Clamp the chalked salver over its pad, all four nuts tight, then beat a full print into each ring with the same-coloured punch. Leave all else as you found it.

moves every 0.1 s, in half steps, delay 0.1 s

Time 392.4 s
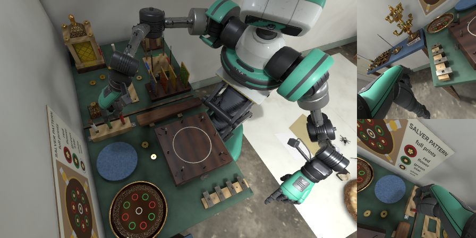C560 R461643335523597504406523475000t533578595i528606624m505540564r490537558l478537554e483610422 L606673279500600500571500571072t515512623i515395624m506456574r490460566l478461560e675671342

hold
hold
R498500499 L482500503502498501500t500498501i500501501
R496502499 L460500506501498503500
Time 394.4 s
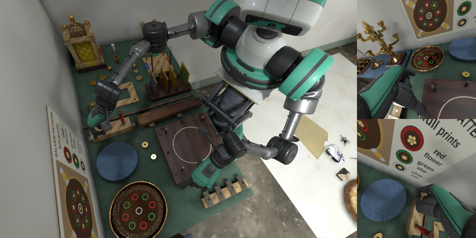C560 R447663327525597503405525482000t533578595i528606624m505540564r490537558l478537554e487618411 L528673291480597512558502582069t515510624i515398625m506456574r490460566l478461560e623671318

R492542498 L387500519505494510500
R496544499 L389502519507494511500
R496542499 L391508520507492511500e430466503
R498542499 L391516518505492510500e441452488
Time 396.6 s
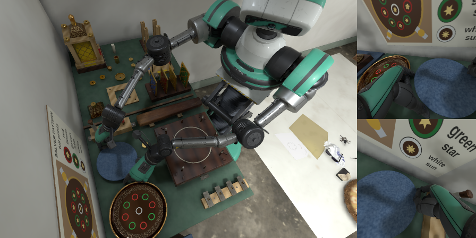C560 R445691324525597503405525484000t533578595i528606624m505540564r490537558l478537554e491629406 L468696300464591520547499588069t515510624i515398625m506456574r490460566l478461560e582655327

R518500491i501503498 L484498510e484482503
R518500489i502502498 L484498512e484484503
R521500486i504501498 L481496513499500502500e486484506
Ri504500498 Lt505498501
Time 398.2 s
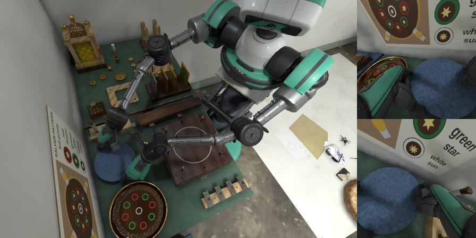C560 R448690323524597502404524486000t533578595i527617617m505540564r490537558l478537554e491629406 L465695301464591519545500589072t516512623i515394624m506456574r490460566l478461560e579649326

R512460489i508484506 L491456514t503495502e499476485
R514458490i508484506 L491456514t504495502e497478489
R516462490i508483505 L491458514i506510504e497484495
R514468490i508484505 L491466514t506495502e496488499
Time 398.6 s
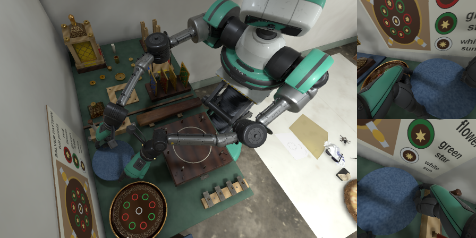C560 R448683323524597502404524487000t533578595i528615619m505540564r490537558l478537554e490626406 L465688301464591519545500589072t513512623i515395624m506456574r490460566l478461560e579645323

R514478490i507483505 L491476516t507495502e496492501
Ri507483505 L493486517t506495502i504507503e497496503
Ri506482505 Lt503492502i501507502m500500499r500500499l501500498
Ri506481505 Lt503489503i501510503m500500497r500500497l501500497
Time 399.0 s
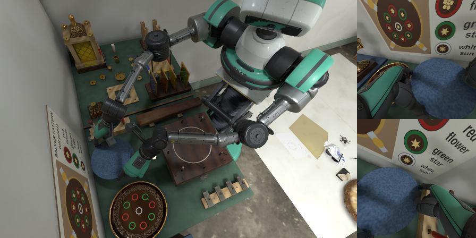C560 R448679323524597502404524487000t533578595i529613620m505540564r490537558l478537554e490624406 L465684301464591519545500589072t513512623i515394623m506456574r490460566l478461560e579644322

Lt503490503
R516496488i505482505 Lm500500497r500500497l501500497
R520494490 L495494515t506492503i505506503m500500497r500500497
R526490489 L501492517t506490503i505508503m500500497l501500497
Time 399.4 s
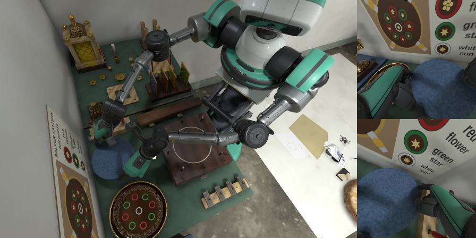C560 R448679323524597502404524487000t533578595i530610621m505540564r490537558l478537554e490624406 L465683301464591519545500589072t510512623i511395623m506456571r490460564l479461558e579644322

R536486493 L511486518499506502500i505507503m500500497r500500497
R546480494499494497500 L521480521t507492503i505506503m500500497l500499498
R558474497499496497500 L531474522501508503500t507490503i505509503m500500497r500499498
R569468501496496499500i505483504 L541468523502510501500t507492503i505507503r500499498l500499499
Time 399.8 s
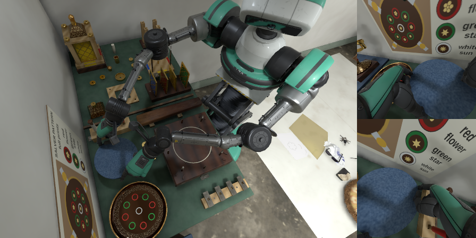C560 R452678324524597502404524488000t533578595i529610621m505540564r490537558l478537554e488624409 L469682301464591518546500589071t509511623i511394623m506456567r490460560l479461554e583646319

R579464502496496499500 L551464525502510501500t506494503i505506503r500499499l500499499
R585462504499496497500e489484522 L557462526499510502500t506495502i504504502m500500501r500499500l500499500
R589464505499498497500e493484517 L562466528502510501500t506494502i504505502m500500503r500499502l500500501
R592470506499498497500e494490513 L564470529502510501500t507491503i505510504m500500501r500499501
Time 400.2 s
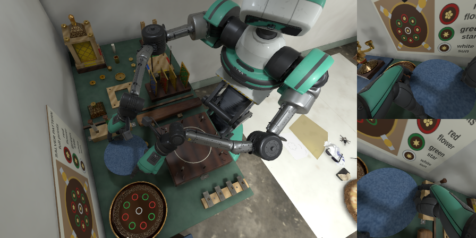C560 R464671326524597501403524491000t533578595i529610621m505540564r490537558l478537554e486622414 L480676303464591520549500587072t508511622i510393622m506456565r490459559l478459553e594649312

R594476507499498497500e497494510 L565476527502510501500t508494503i505509504r500499499
R594484509499496497500i504484504 L567486528500512500500t508496503i505508504r500500499
R594488509499496497500 L567490528500512500500t508497502i505507503m500500501r499500500e562506478
R596494509499498497500 L569496528500512500500t508498502i505506503m500500502r500501502l501500501e565506481
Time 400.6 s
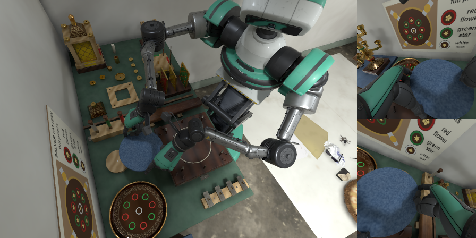C560 R480667329524597499403523496000t533578595i529610621m505540564r490537558l478537554e485620417 L495671306465591522553500585072t507510623i510392622m506456567r490458559l478460554e607652307

R596496507499498497500 L571498529502512501500t507496502i505507503m500500503l501500502e566506483
R594496507499498497500i506484503 L571498529502512501500t507491503i505509504m500500501l500500501e567504488
R596496509499498497500e507496485 L571500529503512499500i505510504m500500499
R594494509499498497500e508476482 L569498528500512500500r500499499l500500499
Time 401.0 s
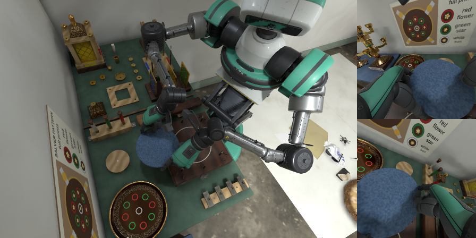C560 R496667333524597499403524500000t533578595i528610621m505540564r490537558l478537554e485622416 L510671309466591523557500582072t508511623i510392622m506456569r490459561l479460556e621653303

R594494509497496497500e509462480 L571498529500512500500
R594496509497496497500i506483504e509456478 L571500529500512500500t507492503m500500498r500499498l501500498
R594496509498498499500e515450471 L571498529502512501500t507494502i505510504r500499498l500499498
R594498509498498499500i507482504e522450465 L569498528502512501500t507496502i505508504
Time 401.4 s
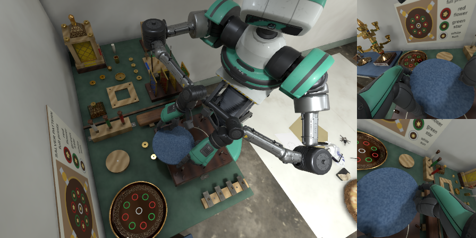C560 R513667337524597497403524504000t533578595i528610621m505540564r490537558l478537554e486615413 L525671312467591524560501580071t508509623i510391622m506456567r490458560l479460554e637651302

R590496508499498497500e524456466 L567498528500512500500t507498501i505507503m500500501r499500500l500500501
R584502508499498497500i507482505e523464467 L560504528t507499501i505507503m500500502r500501502
R560514502e519482473 L541520523501510498500i505506503m500500503r500501503l501501502
R536530499e509502484 L521536521t507498502m500500503r500501503l501501502
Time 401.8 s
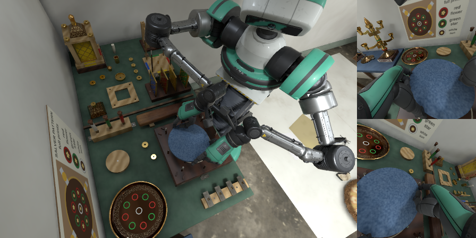C560 R529668340524597497403524509000t533578595i528611621m505540564r490537558l478537554e490607406 L540671315468591525563501577073t508511623i510391622m506456567r490458559l478459554e653646303

R518538495 L505542518i505504502m500500503l500501502
R513536493 L497538516r500501502l500501502
R511524491 L495528515t506493503i505508504m500500502
R511514491 L495518515t506490503i505511504m500500498r500500499l501499499
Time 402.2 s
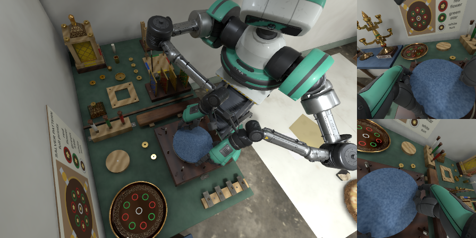C560 R532675341524597497403524510000t533578595i528610621m505540564r490537558l478537554e491609404 L543678316469591526564500576074t509513622i510391622m506456570r490459562l478461557e658645304

R509504492i508481504 Lt506492503i505509504m500500497r500500497l501499498
R509500492 Lt507495503i505508504
Lt508497502i505507503r500499498
Lr500499500
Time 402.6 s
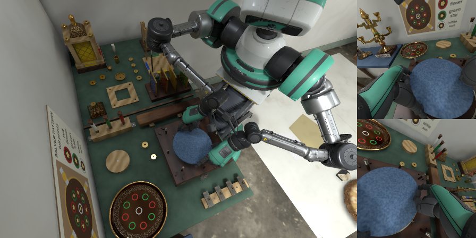C560 R532677341524597497403524509000t533578595i529610621m505540564r490537558l478537554e491610404 L544681316469591527565500576072t507510622i510390621m506456568r490459561l479460555e658646305

Ri507482504 L495500517t507498501i505506503m500500501r500500501l500500501
R509496497 L495502522t506494503i505508504
R511498504 L495504528t506495502i505507503
R512500508i507483504 L495504534t506496502i505505503m500500501
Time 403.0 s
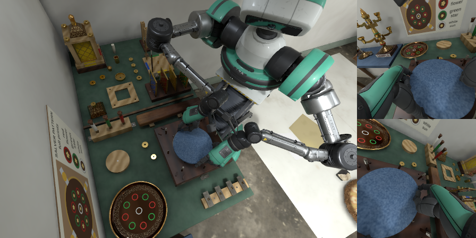C560 R532677341524597497403524510000t533578595i529609622m505540564r490537558l478537554e491610404 L544681316469591526564500576074t509512622i510392622m506456569r490459561l479460556e658646305

R512502510 L497506535t507495502i505507503m500500501r500500501
R510508507 L497510530t507492503i505512505m501500500r500499500
R510512501 L497516524t507494502i505511505m500500498r500499499l500500499
R509512497 L494514519r499499498l500499498
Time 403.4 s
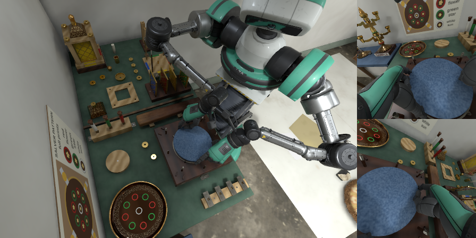C560 R533679344524597497403524509000t533578595i529609622m505540564r490537558l478537554e490611406 L544682319469591527565500576073t508510623i510389621m506456570r490459562l479460556e658647305

R508510494i506483503 L495512515t506497502i505510505
R503504497 L496506511i505509504
R497500501 L501502511t507497502i505508504m500500501r500501501l501501501
R491496508 L504500508i505506503m500500502r500501502l501501502
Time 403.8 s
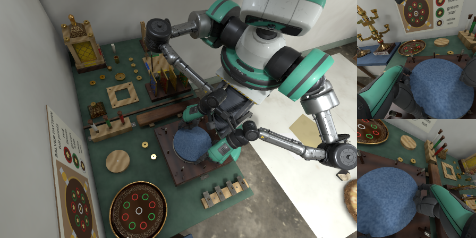C560 R533681345524597497403524509000t533578595i529608622m505540564r490537558l478537554e490612406 L544685320469591527565500576074t508512622i510389621m506456568r490458560l478459554e659648306

R488496511i504486503 L505498506t504493502i505506503m500500503r500501503
R486498512i504489502e489490522 L504498501t501489503i505509504m500500502r500500501
R488498511 L504498499m501500500
R494498506i502496501 Lt501493502m500500498r500499499l500500499
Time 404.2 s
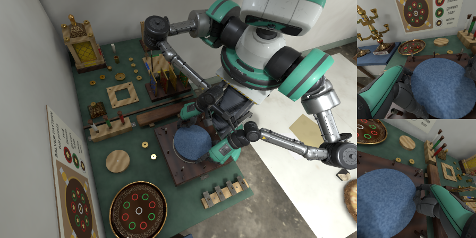C560 R530681348524597496403525507000t533578595i533598624m505540564r490537558l478537554e488611410 L545685320469591527566499576070t512510623i512395623m506456570r490459562l479460556e660647306

Ri500500501 Lt501492502i502507502r500499498
Ri499501501 Lm500500497r500499497l500499498
Ri499503500 Lt500495501i501504501
Ri499504499 Lt498507498i500492497r500500499
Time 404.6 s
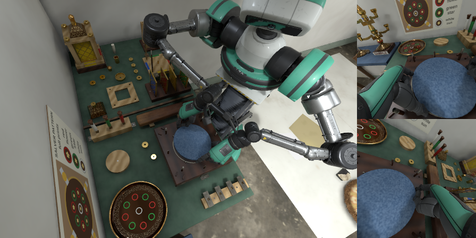C560 R529681348524597496403525506000t533578595i534597625m505540564r490537558l478537554e487611411 L546685319470591528566499575064t513506625i514398625m506456568r490458560l478460555e661646306

Ri498505499 Lt497518493i501487495
Ri498505499 Lt496523490i501487495
Ri498505498 Lt497518491i501488494
Ri497507497 Lt500503498i504490495
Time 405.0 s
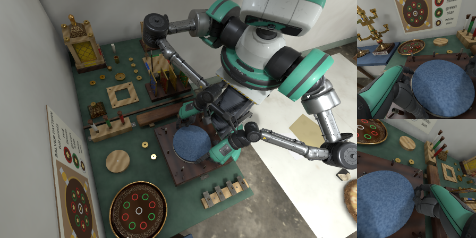C560 R529681348525597496403525506000t533578595i532602624m505540564r490537558l478537554e487611411 L546685320470591528566499575084t510520619i514387621m507456567r490458559l478459554e661646306

Ri497506498 Lt502495502i506494497
Lt502493504i506495498
Li504498499
Li503499499
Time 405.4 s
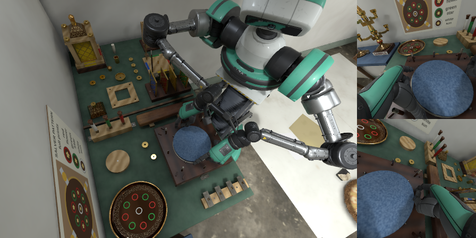C560 R529681348525597497403525506000t533578595i529610621m505540564r490537558l478537554e487611411 L546685320469591528566500575090t511523618i520380617m507456567r490458559l478459554e661646306

hold
hold
hold
R500484500 L500486500t504486505i492526509m500500508r500501507l501502506
